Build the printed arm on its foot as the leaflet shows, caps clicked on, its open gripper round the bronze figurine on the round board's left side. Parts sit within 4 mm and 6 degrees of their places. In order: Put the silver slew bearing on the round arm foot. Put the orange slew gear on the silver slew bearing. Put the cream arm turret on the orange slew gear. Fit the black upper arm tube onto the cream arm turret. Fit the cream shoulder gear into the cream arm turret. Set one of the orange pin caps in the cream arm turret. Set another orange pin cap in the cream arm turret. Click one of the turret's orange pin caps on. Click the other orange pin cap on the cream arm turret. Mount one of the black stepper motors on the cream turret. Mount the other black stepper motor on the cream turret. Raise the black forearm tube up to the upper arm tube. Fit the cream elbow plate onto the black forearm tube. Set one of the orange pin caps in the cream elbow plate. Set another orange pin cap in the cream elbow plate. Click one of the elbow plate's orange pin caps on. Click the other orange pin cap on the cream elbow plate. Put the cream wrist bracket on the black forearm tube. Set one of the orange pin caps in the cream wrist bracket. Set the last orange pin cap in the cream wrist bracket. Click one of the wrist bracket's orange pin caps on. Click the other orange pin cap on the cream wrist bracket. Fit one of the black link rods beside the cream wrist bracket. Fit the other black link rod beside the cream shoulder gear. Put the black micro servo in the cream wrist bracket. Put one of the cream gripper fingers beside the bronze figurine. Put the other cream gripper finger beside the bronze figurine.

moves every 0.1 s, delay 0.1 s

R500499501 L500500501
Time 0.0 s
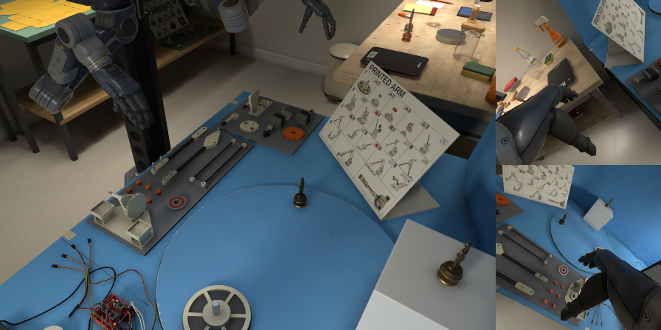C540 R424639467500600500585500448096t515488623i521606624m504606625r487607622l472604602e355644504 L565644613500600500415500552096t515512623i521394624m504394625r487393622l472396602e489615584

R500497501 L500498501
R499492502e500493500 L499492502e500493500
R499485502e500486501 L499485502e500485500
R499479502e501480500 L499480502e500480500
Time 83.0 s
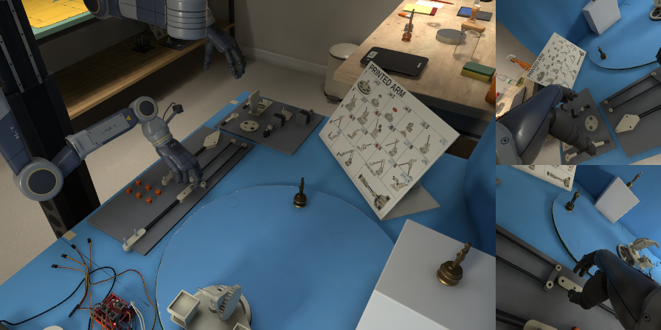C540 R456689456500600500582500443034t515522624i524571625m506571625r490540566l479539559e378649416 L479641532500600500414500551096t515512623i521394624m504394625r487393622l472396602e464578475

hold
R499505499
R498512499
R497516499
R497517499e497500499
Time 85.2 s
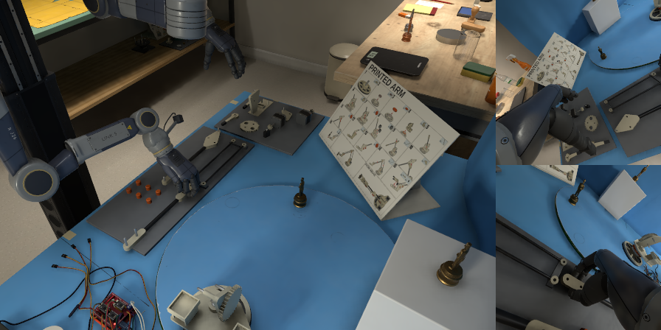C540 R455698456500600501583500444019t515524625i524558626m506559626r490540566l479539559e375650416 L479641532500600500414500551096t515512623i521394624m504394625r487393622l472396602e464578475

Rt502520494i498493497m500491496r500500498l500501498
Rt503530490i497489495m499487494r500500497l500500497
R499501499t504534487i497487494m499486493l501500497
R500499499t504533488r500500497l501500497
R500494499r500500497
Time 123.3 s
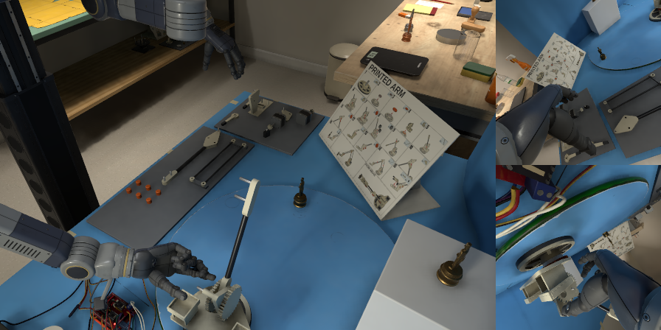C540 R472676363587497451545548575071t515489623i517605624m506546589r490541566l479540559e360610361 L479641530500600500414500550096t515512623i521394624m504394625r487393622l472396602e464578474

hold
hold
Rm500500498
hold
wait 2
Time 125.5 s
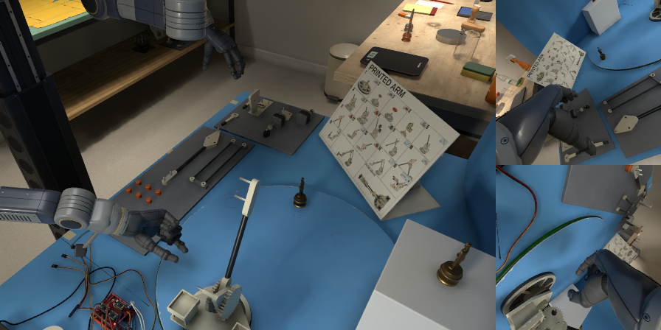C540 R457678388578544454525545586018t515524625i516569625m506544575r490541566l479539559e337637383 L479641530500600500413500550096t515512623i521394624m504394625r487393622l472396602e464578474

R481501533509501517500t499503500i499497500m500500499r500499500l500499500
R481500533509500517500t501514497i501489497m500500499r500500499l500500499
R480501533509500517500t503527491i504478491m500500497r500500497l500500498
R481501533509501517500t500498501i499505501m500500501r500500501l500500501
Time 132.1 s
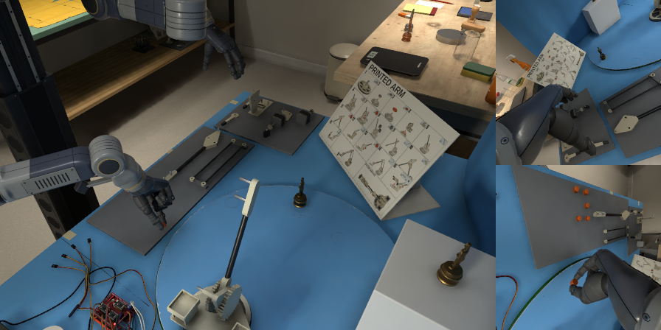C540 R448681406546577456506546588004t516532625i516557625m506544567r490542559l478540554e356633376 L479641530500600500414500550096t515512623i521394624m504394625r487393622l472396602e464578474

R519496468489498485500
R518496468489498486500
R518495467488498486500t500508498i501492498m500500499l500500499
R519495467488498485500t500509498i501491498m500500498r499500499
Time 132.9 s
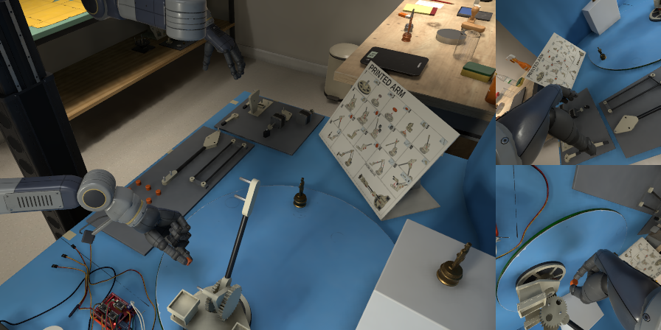C540 R467675376573532440527567569003t516532625i516557626m506544564r490543557l478541552e349633376 L479641530500600500414500550096t515512623i521394624m504394625r487393622l472396602e464578474

R518497476493498490500r500500499e507498498
R516498481495499493500i502489496m500500499e509498497
R512498487497500496500e510497497
R508499493t502511497i502491497
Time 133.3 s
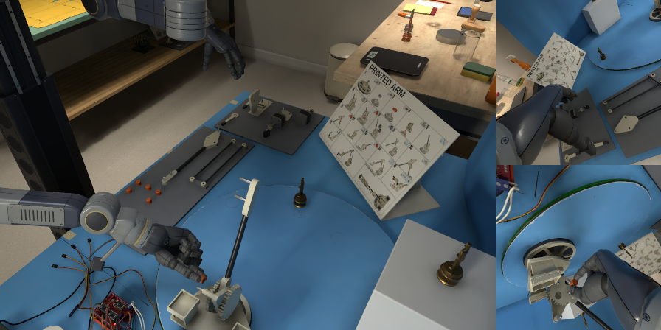C540 R475674365577516439534570562004t515532624i516556625m506545563r490543556l478542551e353632375 L479641530500600500414500550096t515512623i521394624m504394625r487393622l472396602e464578474

R504499497500500499500t501510498i501492497
Rt501506499i500495498m500500501l501500501
Rm500499502r500500502
Rm500499503r500499502l501499502
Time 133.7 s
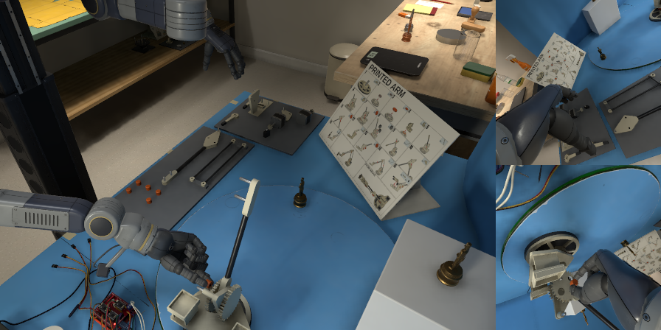C540 R477674364578515439535570562004t516532625i516557625m506545564r490543556l478542551e354631375 L479641530500600500414500550096t515512623i521394624m504394625r487393622l472396602e464578474

Rr500499502
R499502499
R498507495499500499500
R497511492499501499500
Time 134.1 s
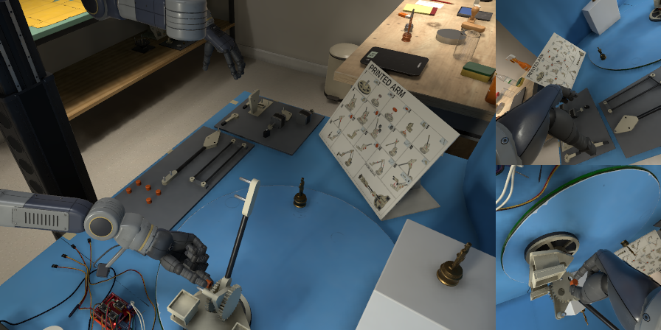C540 R476675363578514439536570562004t516532625i516557625m506544566r490542558l479541553e354632375 L479641530500600500414500550096t515512623i521394624m504394625r487393622l472396602e464578474

R496512491e499507507
R498508493500501499500e500506506
R500504496
R502500498
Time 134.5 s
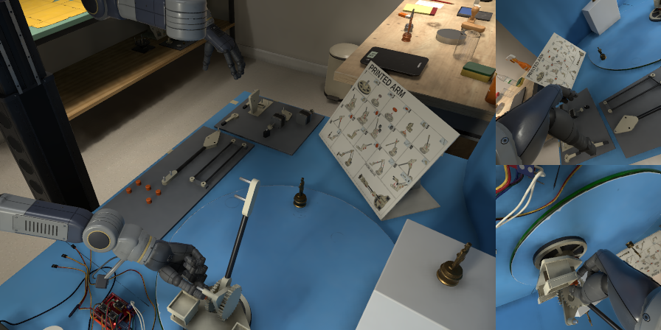C540 R476679359577514438537570561004t516532625i516557625m506544566r490542558l479541553e353634377 L479641530500600500414500550096t515512623i521394624m504394625r487393622l472396602e464578474

R502499498
R503499498
R504499498
R504499498
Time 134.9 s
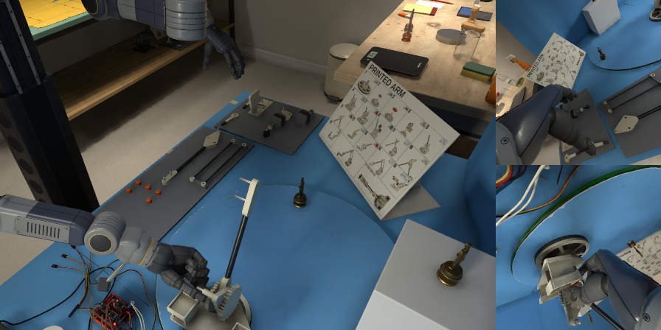C540 R477679358577514438537570561004t516532625i516557625m506544566r490542558l479541553e355633376 L479641530500600500414500550096t515512623i521394624m504394625r487393622l472396602e464578474

hold
hold
hold
Rt500503499i500497499
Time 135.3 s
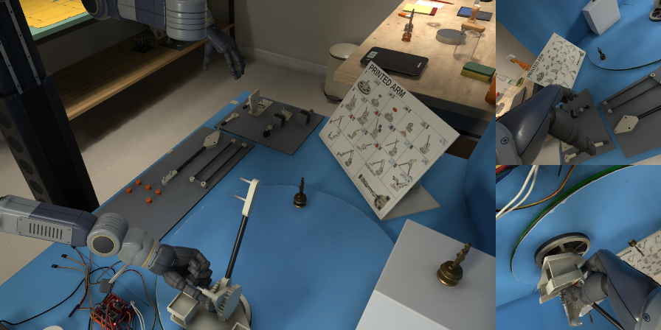C540 R478679358577514437537570561004t516532625i516557625m506544566r490542558l479541553e356632376 L479641530500600500414500550096t515512623i521394624m504394625r487393622l472396602e464578474

Rt500499500i500499500
Rt500498500i500501500
Rt500497500i500503500
Rt500497500i499504500
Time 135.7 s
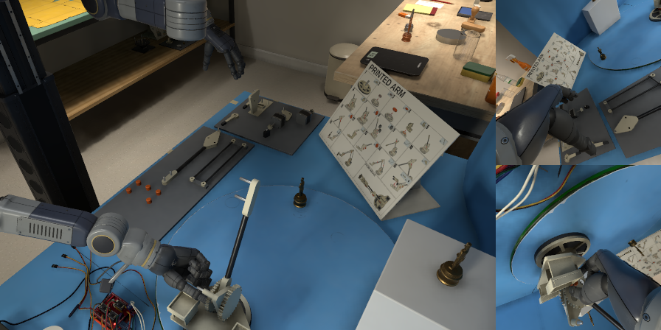C540 R478679358577514437537570561007t516529625i516559626m506544566r490542558l479541553e356632376 L479641530500600500414500550096t515512623i521394624m504394625r487393622l472396602e464578474

Rt500497500i499506500m500500502r500500502l500500502
Rt500499500m500498504r500500503l501498503
Rt500501500m500499504r500500504l501498503
Rm500499504l501498503
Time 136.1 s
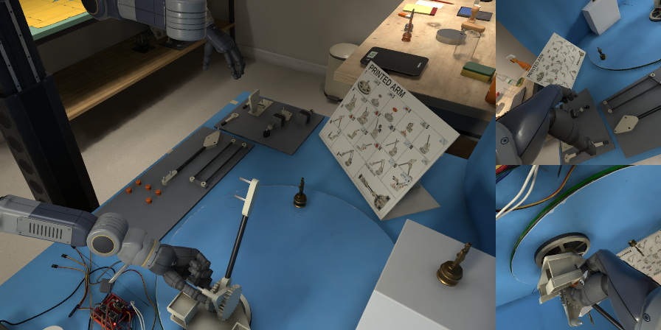C540 R478679358577514437537570561011t515527625i515564626m507543569r490542561l479539556e356632376 L479641530500600500414500550096t515512623i521394624m504394625r487393622l472396602e464578474

Rr500500502l500500502
R499499502m500500502r500500502l500500502
R497498503m500500502r500500502
R495495506l500500502
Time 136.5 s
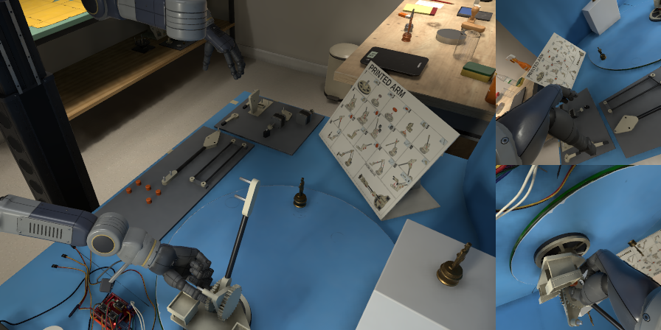C540 R478679358577514437537570561010t516528625i515565626m507543572r490542564l479539558e356633376 L479641530500600500414500550096t515512623i521394624m504394625r487393622l472396602e464578474

R492491511499501500500m500501502r500499501
R491483513r500499501
R490474512e490501501
R491473509r500499501
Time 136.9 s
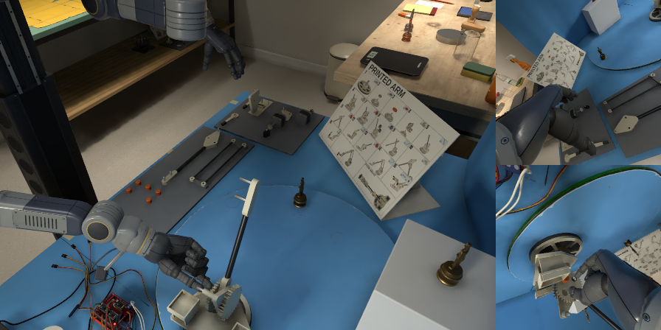C540 R474670364576513437538571560011t516528625i515565626m507543574r490541565l478539560e351636379 L479641530500600500414500550096t515512623i521394624m504394625r487393622l472396602e464578474

R494479505
R497486502
hold
hold
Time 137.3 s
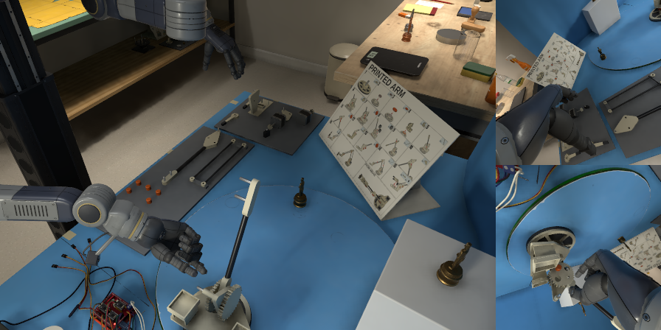C540 R473665364576513437537571560011t516528625i515565626m507543574r490540566l478539560e349635378 L479641530500600500414500550096t515512623i521394624m504394625r487393622l472396602e464578474

hold
R496500506501499502500t499499500i500502500
R492500511501498504500
R488501517502497507500i500501500
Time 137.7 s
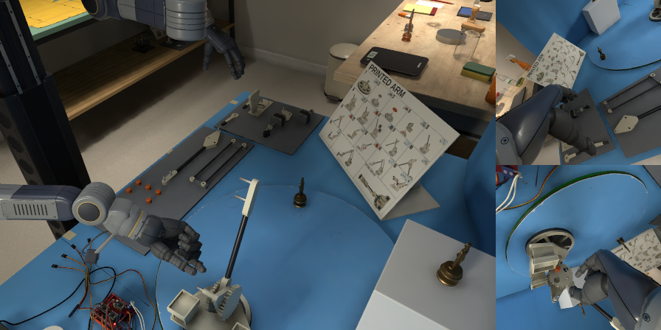C540 R471666367577516438534571561012t515528625i515566626m507544574r490540566l478539560e348634378 L479641530500600500414500550096t515512623i521394624m504394625r487393622l472396602e464578474

R484503523504496510500e499490490
R479503529505495513500e500487487
R476504534505494515500e502488489
R475505537506493516500e505489490
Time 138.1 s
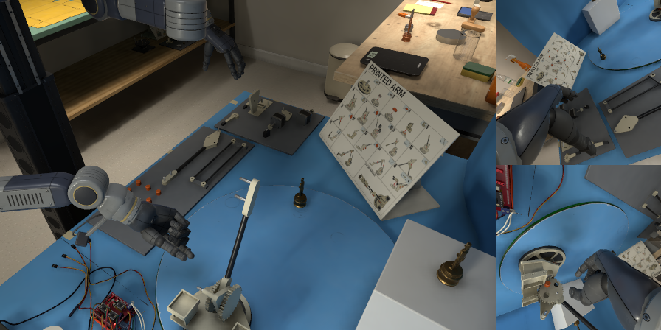C540 R463668379577535446516571568012t515528625i515566626m507544574r490540566l478539560e347630373 L479641530500600500414500550096t515512623i521394624m504394625r487393622l472396602e464578474

R476505537506493516500e508490491
R476505537506494516500e511491493
R476505537506494517500
R475505537506493517500
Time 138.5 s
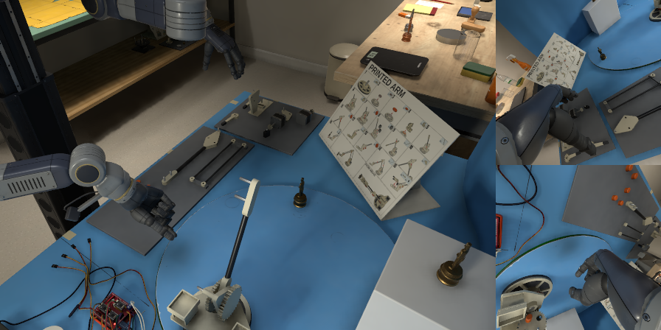C540 R452672396570557457492566575012t515528625i515566626m507544574r490540566l478539560e351626370 L479641530500600500413500550096t515512623i521394624m504394625r487393622l472396602e464578474

R476505537506493516500
R476506537506494516500
R476506537505494516500
R476506536505494516500
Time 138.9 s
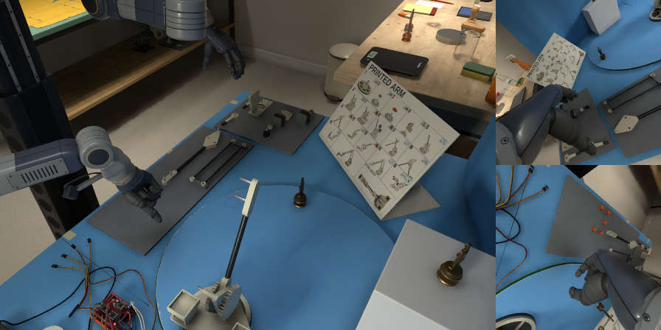C540 R441675413558576469469555578012t515528625i515566626m507544574r490540566l478539560e358625370 L479641530500600500414500550096t515512623i521394624m504394625r487393622l472396602e464578474

R476506536506494516500
R476506537506493517500
R477506537506493516500
R477506537506494516500
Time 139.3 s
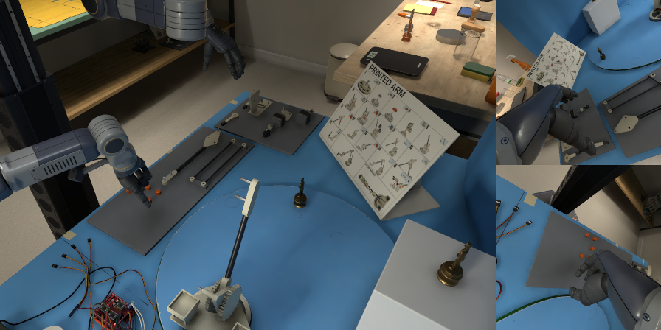C540 R430678429539590482450537578012t515528625i515566626m507544574r490540566l478539560e368626372 L479641530500600500414500550096t515512623i521394624m504394625r487393622l472396602e464578474

R477506536506494516500
R477506536506494516500
R476507536506494516500
R478509534505494515500
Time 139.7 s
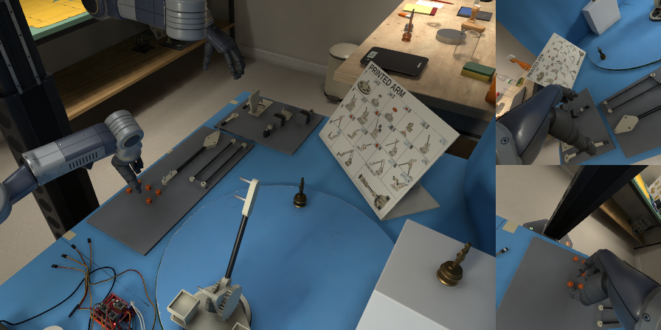C540 R419682446517598493436516575012t515528625i515566626m507544574r490540566l478539560e377630379 L479641530500600500414500550096t515512623i521394624m504394625r487393622l472396602e464578474

R481511530505494513500e513512519
R485512523504496510500
R489512516503498507500
R493510509
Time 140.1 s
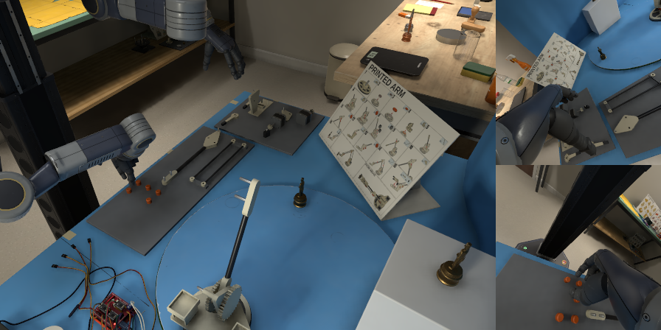C540 R412687458500600500430500571012t515528625i515566626m507544574r490540566l478539560e381634386 L479641531500600500414500550096t515512623i521394624m504394625r487393622l472396602e464578474

R497508503501499501500
R499504501
hold
hold
